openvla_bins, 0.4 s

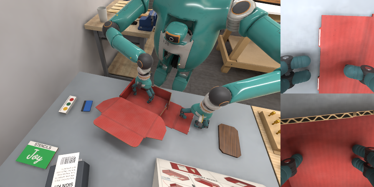R 11 18 744, -5 69 73, 86 40 -33, 78, tips 0 -48 145, 12 47 147, -12 47 146. L 254 142 659, -15 56 81, -87 -47 16, 45, tips 0 32 130, 12 -31 131, -12 -31 131. Base. Camera 607, 2 -63 -78

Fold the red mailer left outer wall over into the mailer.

128 128 128 128 128 128 164 128 128 128 128 129 128 128 128 128 128 131 132 128 128 128 91 128 128 128 128 128 128 128 128 128 128 128 128
